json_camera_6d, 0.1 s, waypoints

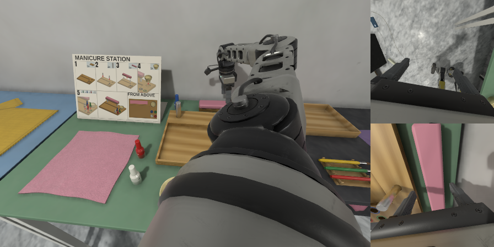R 204 -139 750, 15 76 64, -2 -64 77, 84. L -525 318 5, 0 76 65, 41 -59 70, 110. Base. Head -66 40. Camera 1243, 0 -76 -64
{"right": {"position": [0.204, -0.139, 0.750], "rotation": [-0.989, 0.128, 0.077, -0.024, -0.641, 0.767], "gripper": 0.084}, "left": {"position": [-0.525, 0.318, 0.005], "rotation": [-0.911, -0.266, 0.315, 0.413, -0.588, 0.696], "gripper": 0.110}, "base": [0.000, 0.000, 0.000], "head": [-1.145, 0.701]}

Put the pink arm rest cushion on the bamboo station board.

{"right": {"position": [0.226, -0.128, 0.770], "rotation": [-0.989, 0.076, 0.125, 0.046, -0.647, 0.761], "gripper": 0.084}, "left": {"position": [-0.525, 0.318, 0.005], "rotation": [-0.911, -0.266, 0.316, 0.413, -0.587, 0.696], "gripper": 0.110}, "base": [0.000, 0.000, 0.001], "head": [-1.133, 0.700]}
